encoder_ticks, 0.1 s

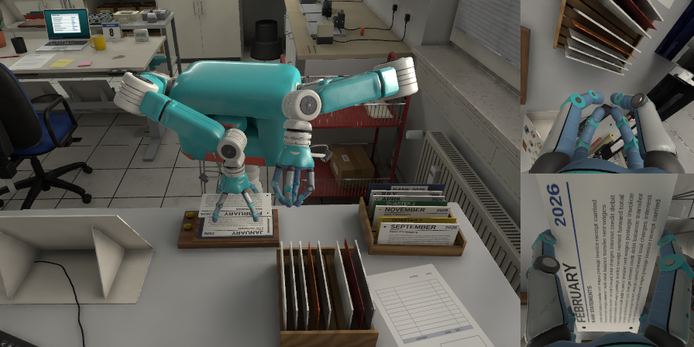R joints 119 15 -99 90 -65 64 124, 374 70 842, 0 -1 -100, -82 57 -1, 126, tips 0 -82 118, 82 0 118, 0 82 117, -81 0 118. L joints 119 72 -94 105 -85 70 141, 545 250 1026, 48 -3 -88, 11 99 3, 17, tips 0 15 123, 15 0 123, 0 -15 123, -16 0 124. Torso joints 321. Base. Camera 1230 325 1583, -80 -17 -57, -19 98 -2
3404,2222,922,3068,1308,2780,3454,126,0,-82,118,82,0,118,0,82,117,-81,0,118,3397,2867,982,3241,1076,2848,3656,17,0,15,123,15,0,123,0,-15,123,-16,0,124,321,0,0,2048

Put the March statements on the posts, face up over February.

3402,2223,922,3068,1308,2779,3452,126,-1,-72,122,68,-1,123,-1,66,124,-63,-2,125,3396,2798,973,3140,1116,2909,3782,17,0,15,123,14,0,123,0,-15,122,-15,0,124,321,0,0,2048
